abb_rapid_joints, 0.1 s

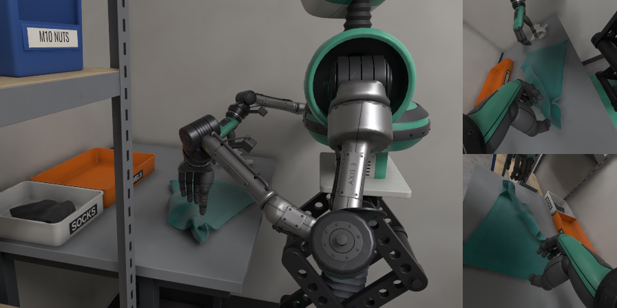R joints -1 57 -7 127 70 -63 -22, 380 -200 94, 3 3 -100, 58 81 4, 46, tips 15 16 125, 21 77 126, 4 77 125, -13 78 121, -28 79 109. L joints -2 38 -3 132 65 -87 -35, 332 165 99, -1 2 -100, -34 94 2, 45, tips 15 -17 124, 21 -77 125, 4 -77 125, -12 -77 122, -28 -79 109. Torso joints 305. Base. Camera 106 942 470, 20 -94 -29, -97 -22 5
T_ROB_R: MoveAbsJ [-1.0,57.2,-7.1,127.1,70.2,-63.3,-22.1], vmax, fine, tool0;
T_ROB_R: g_MoveTo 45.7;
T_ROB_R: Set_thumb [15.1,16.4,124.5];
T_ROB_R: Set_index [20.7,77.2,125.7];
T_ROB_R: Set_middle [4.1,76.9,125.4];
T_ROB_R: Set_ring [-12.8,77.5,121.4];
T_ROB_R: Set_little [-27.9,79.4,109.0];
T_ROB_L: MoveAbsJ [-1.5,38.3,-3.4,132.3,64.8,-86.6,-35.5], vmax, fine, tool0;
T_ROB_L: g_MoveTo 44.6;
T_ROB_L: Set_thumb [15.4,-17.1,124.3];
T_ROB_L: Set_index [20.7,-76.6,125.2];
T_ROB_L: Set_middle [4.0,-76.7,125.1];
T_ROB_L: Set_ring [-12.4,-76.8,121.8];
T_ROB_L: Set_little [-27.7,-78.6,109.2];
Set_torso [304.8];
Set_base [0.0,0.0,0.0];

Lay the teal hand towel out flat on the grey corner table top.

T_ROB_R: MoveAbsJ [-11.9,59.9,-3.0,134.9,69.4,-60.4,-22.5], vmax, fine, tool0;
T_ROB_R: g_MoveTo 45.8;
T_ROB_R: Set_thumb [15.2,16.1,124.5];
T_ROB_R: Set_index [20.7,77.4,125.7];
T_ROB_R: Set_middle [3.8,77.4,125.6];
T_ROB_R: Set_ring [-12.7,77.2,121.4];
T_ROB_R: Set_little [-27.9,79.6,108.9];
T_ROB_L: MoveAbsJ [1.1,39.5,-5.2,128.4,69.4,-87.9,-43.6], vmax, fine, tool0;
T_ROB_L: g_MoveTo 44.5;
T_ROB_L: Set_thumb [15.3,-17.1,124.3];
T_ROB_L: Set_middle [3.9,-77.1,125.7];
